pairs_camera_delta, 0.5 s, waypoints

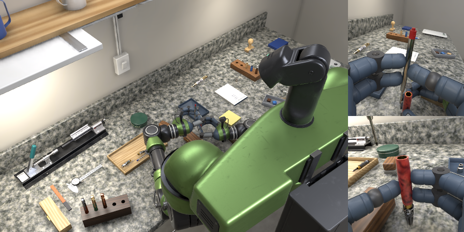R 110 38 1606, -88 -29 38, 48 -61 63, 9, tips 0 -13 129, 12 12 130, -12 13 130. L 96 -22 1532, 56 -57 60, 83 35 -44, 2, tips 0 10 129, 12 -8 130, -12 -10 130. Base. Camera 1206, -1 -72 -70

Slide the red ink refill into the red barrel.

R: position x=+0 y=+0 z=+1 grip=-9 thumb thumb_x=+0 thumb_y=+4 thumb_z=-2 index index_x=+0 index_y=-3 index_z=-2 middle middle_x=+0 middle_y=-3 middle_z=-1 | L: position x=+20 y=-13 z=+16 rotation rx=-0.3 ry=+1.7 rz=-3.3 grip=-2 thumb thumb_x=+0 thumb_y=-3 thumb_z=-2 index index_x=+0 index_y=+3 index_z=-1 middle middle_x=+0 middle_y=+3 middle_z=-1 | base forward=+0 left=-1 turn_left=+0.0
